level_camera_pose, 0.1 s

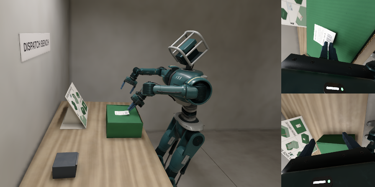R -86 496 1701, -40 91 -8, 90 41 18, 90. L -32 572 1421, -62 78 -12, 76 63 15, 5. Base. Camera 733, 3 29 96, 99 -10 0
R478624675460591492590541518090 L492643605438578488576563515005 B500500500

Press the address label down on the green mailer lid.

L491643605451587490585550517000
